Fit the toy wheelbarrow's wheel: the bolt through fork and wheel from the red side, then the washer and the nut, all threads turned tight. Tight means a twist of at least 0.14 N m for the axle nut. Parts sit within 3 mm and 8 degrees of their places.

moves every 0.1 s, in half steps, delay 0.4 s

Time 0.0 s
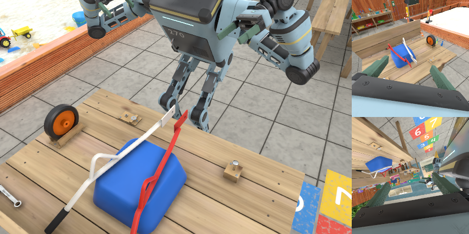C544 R444610525565544438572491569110e391655586 L544598436422539451462533587110e627642459

hold
B501501500
B502505499
B504510498
B506515497
B508519496
B509524495
B511527494
B512530493
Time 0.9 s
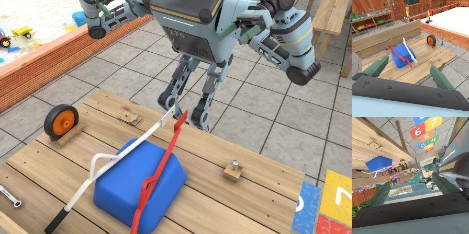C544 R444610523564544438572491568110e393655584 L544597435422539451463533587110e628642457

B513533493
B514535493
B514536493
B515537492
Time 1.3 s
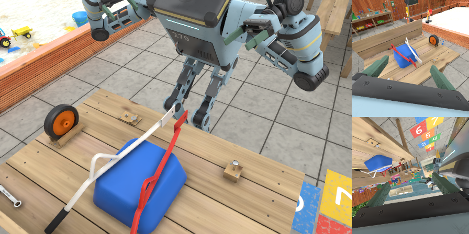C544 R450610516563544437573491567110e399655577 L548598425421539452464533587110e632642447

B515537492
B515536492
B514535492
B513533493
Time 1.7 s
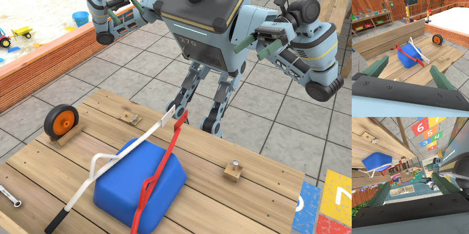C544 R458610504562544435575491566110e408655567 L554598411420539454466533588110e639642431

B512530494
B511528494
B510524495
B508520496
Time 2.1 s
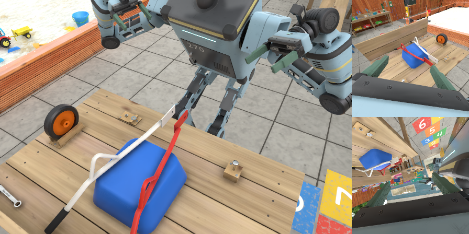C544 R465610491560544434576491564110e417655555 L560598396419539456468533589110e645642414

B506515497
B504510498
B502506499
hold
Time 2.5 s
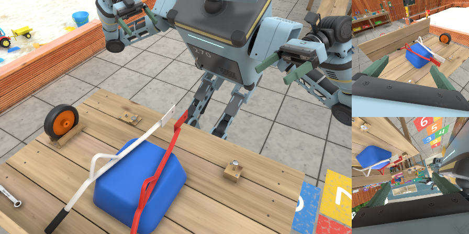C544 R471610481559544433578491562110e424655546 L564598384418539458470533589110e649642401

hold
hold
hold
hold
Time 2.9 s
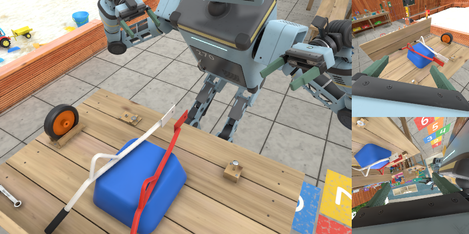C544 R474610477559544432578491562110e427655542 L566598380418539458470533590110e651642395

hold
hold
hold
hold
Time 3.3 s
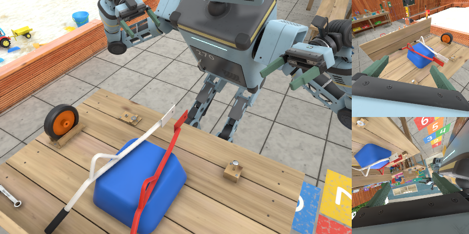C544 R474610477559544432578491562110e427655542 L565598380418539458470533590110e651642396

R499500496498498504500
R498500489496496508500
R499498484494496513500e492486498
R498500479492494517500e490480499
R496500476488492522500e491480497
R495500470486490526500e490478492
R493500464487488530500e487472492
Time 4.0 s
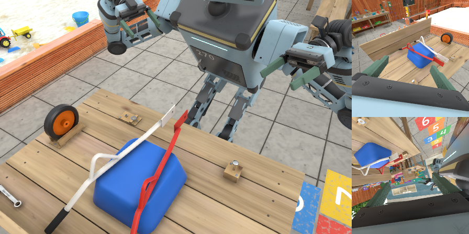C544 R473610476559545433577494563110e427655541 L566598380418539458470533589110e651642395

R491504461484488534500e487468492
R490506459483486540500e487466492
R486506457483484543500e487462492
R484508453482484545500e488458496
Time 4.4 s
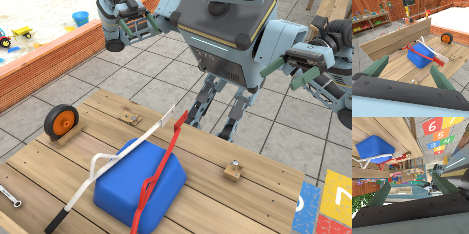C544 R473610471555549432573512568110e425650540 L566598380418539458470533589110e651642395

R479512454484484549500e488456496
R475514454485482553500e489454498
R468516454486482555500e492452498
R461518456487480557500e492456503
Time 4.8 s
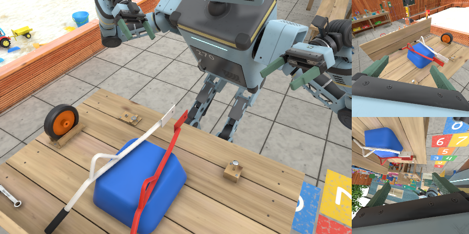C544 R471611461548555432557539572110e422643538 L566598380418539458470533589110e651642395

R456518459489480560500e493454504
R450520461490480562500e496452505
R444520465495480561500e497452509
R441520472496478560500e498460511
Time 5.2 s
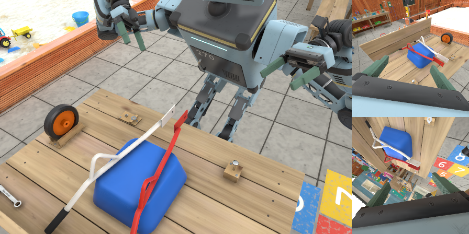C544 R465614451534564431527564572110e419633537 L566598380418539458470533589110e651642395

R437518477499478560500e499462513
R433516482502480558500e500462514
R432514487504482557500e502464513
R431514493506482553500e503466515
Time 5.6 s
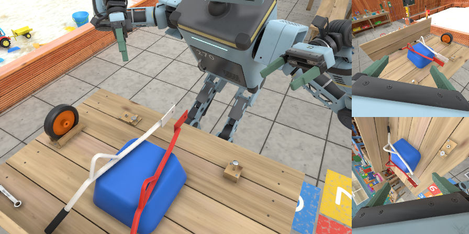C544 R454619443515570430484571569110e418623539 L566598380418539458470533589110e651642396

R433510496509484549500e503468515
R433508501509486547500e503474515
R440508504510486541500e503478515 Le500502500
R445508507511488536500e504480517
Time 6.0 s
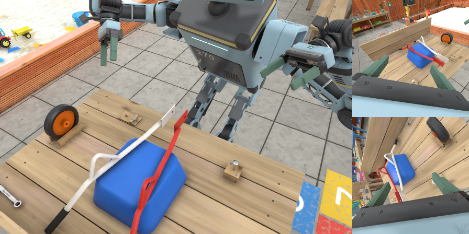C544 R440622439494573432445554563110e418615541 L566598380418539458470533589110e651642395

R451504509511490531500e503484512
R457502507509490528500e504486509
R466502506508492523500e502490511
R476502507507496517500e502494506
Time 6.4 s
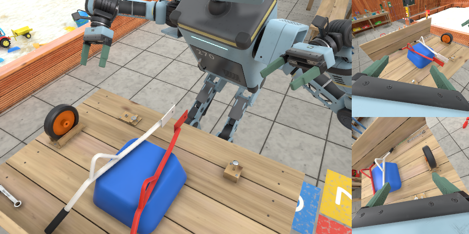C544 R426625438477573435423527558110e419609545 L566598380418539458470533589110e651642396

R483500504505498511500e501494502
R489502502
hold
R500500500500500500500
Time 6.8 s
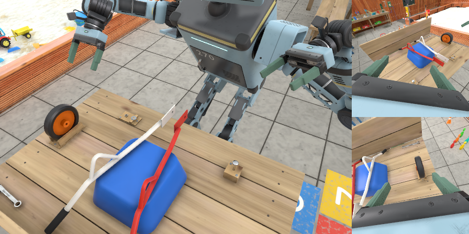C544 R416626440466571438415506553110e420606547 L566598380418539458470533590110e651642395

hold
hold
R490534492500500500460 L492526496500504486460
R477568484500500500460 L486556490501506468460
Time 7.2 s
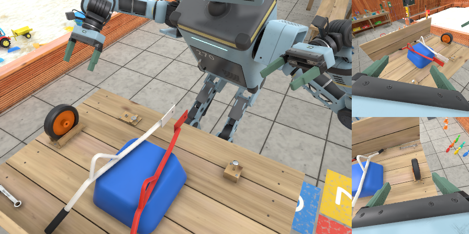C544 R414626441463571440415500552110e420605548 L566598380418539458470533589110e651642395

R470584479500500500460 L478580485502510456460
R470582479500500500470 L477592484502516448460
R473580482 L477598484504518447460
R476574482e497520492 L478598485505520446473
R483546489 L483592485508520450500e513346513
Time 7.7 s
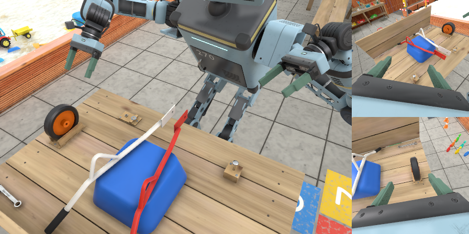C544 R411635438463571440414500552085e419608547 L563606379423551461479537590089e652639396

R493516497 L484586487508520454500e484336508
L482588488510522453500e445342493
R500500500 L480592484511524452500e408360477
L477594484516526451500
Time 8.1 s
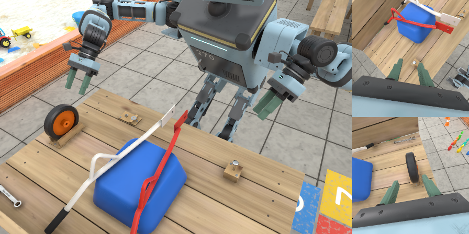C544 R405651434464571440414500552062e419614545 L558627375445579472507537593040e657620397

L478592485517528453500
L482578488515524461500
L487554492513518472500
L493528497507510486500
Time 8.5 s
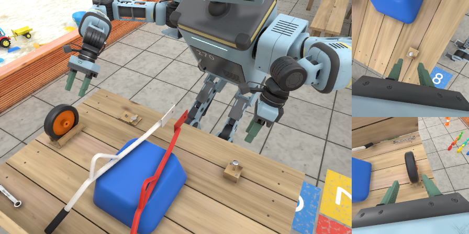C544 R405652434463571440415500552062e419615545 L554646372474596486534522592040e647587396

L499510498
L502500499500500500500
L500500500
hold
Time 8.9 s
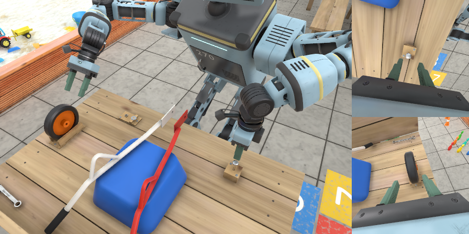C544 R405652434463571440415500552062e419614544 L551661369500600500551501586040e622577387

hold
hold
R490514492 L498510497500500500492
R480528480500500500490 L497522495
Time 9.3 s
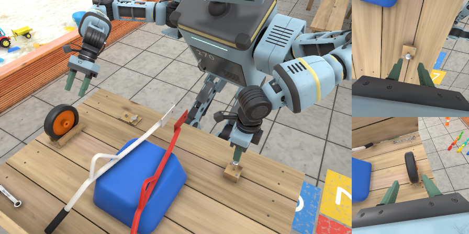C544 R405652434463571440414500552062e419614544 L551662369500600500552500585040e620577387

R473542470501502502500 L496534493
R471546467 L495536492500498500500
R474544467 L497534495
R477538469 L499528498
R485526477 L500518500
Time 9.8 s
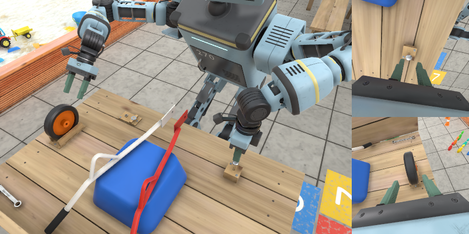C544 R402655432463571440415500552062e418616543 L550664369500600500552500585032e619578386

R490516485 L501512502
R496508493
R499504498
hold
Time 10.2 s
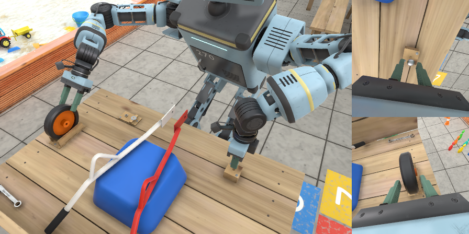C544 R397664425462571440415499553052e418619535 L550671368500600500551500586032e616580384

hold
hold
hold
hold
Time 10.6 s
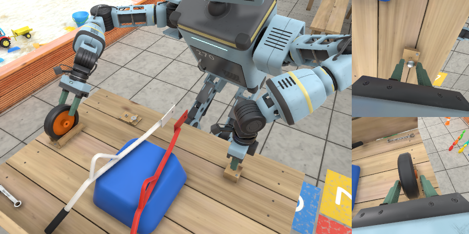C544 R395667423462571440415499553052e418620533 L550673368500600500551500586032e615581383

R500500500500500500476 L499500498500500500484
hold
hold
hold
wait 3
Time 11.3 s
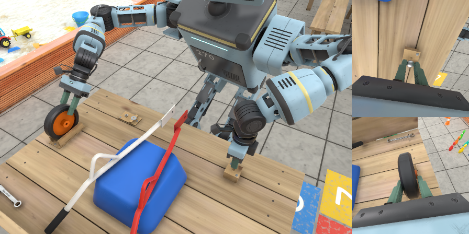C544 R396667423462571440415499553032e418620533 L550673368500600500551500586020e615581383

hold
R500478500 L500478500
R503452501 L499456503501500502500
R510426501 L497436507504500507500
R523416502500500500500 L493432512508500516500
R553422501503500498500 L483454521519500533500
R587434501505500497500e503462486 L476482533528500546500
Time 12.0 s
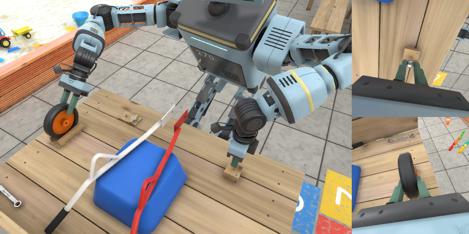C544 R396664423462571440415499553032e418620533 L549670368500600500551500586020e616580384

R605444500505500497500e504460481 L475498535532500553500
R609448502507498496500e507460474 L475500535532500553500
R609450502507498496500 L474500534532500553500
R611454501506500494500 L474500536532500553500
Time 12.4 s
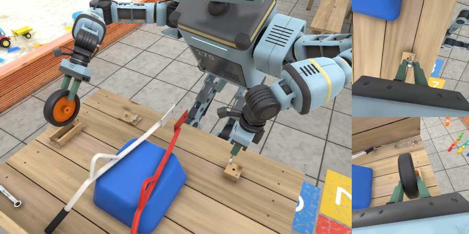C544 R404648424463573442415499553032e418614533 L547658371483598510551500586020e625581386

R614458502506500494500 L477500534532500553500
R614462502507500496500 L479496533532500553500
R616466502505498497500 L480494532534500555500
R618474504503498498500e528458444 L482494531532500556500
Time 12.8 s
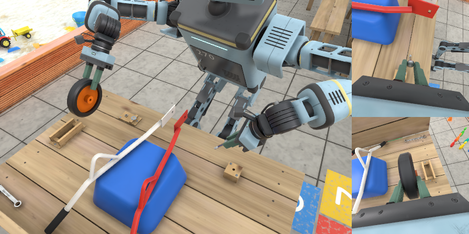C544 R427636424466576445415499552032e420605527 L541658379447578532552500586020e640598387

R618480504502500496500e533458440 L482494531531498554500
R619484503502500496500e540460433 L485494529530498550500
R618486501503500498500 L489494519524498540500
R615488501 L492496510516498528500
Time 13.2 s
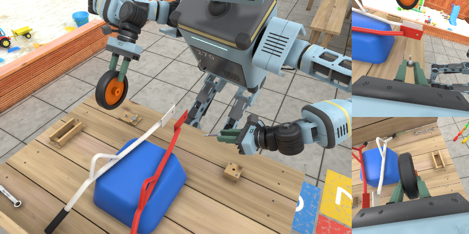C544 R452628425468579448414500552032e423597516 L537658387423542548552499585020e647611389

R615490493502498499500 L497496507507500514500
R608492482
R600496470501500497500
R588498463
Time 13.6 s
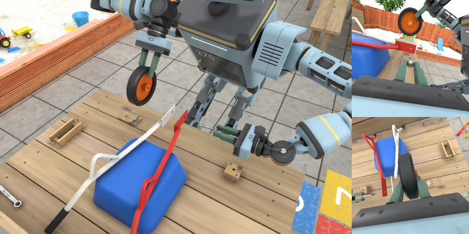C544 R478625425469581450415500552032e432588502 L534657392414504551551500586020e645618387

R565498467
R541498475
R518500488 L498500501
hold
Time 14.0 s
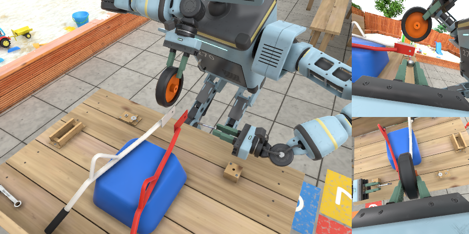C544 R500624421470582451415500552032e447582485 L534657392414500552552500586020e644619386

hold
L500500500501500502500
hold
hold
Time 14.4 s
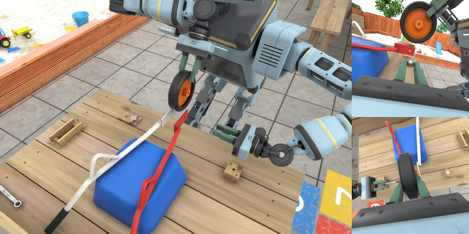C544 R508624416470582451415500552032e455581478 L534657392414500552552500586020e644619386

hold
R487502499 L488500508502498503500
R479510497 L476500514503498505500
R482530498501500502500 L469500518504498507500
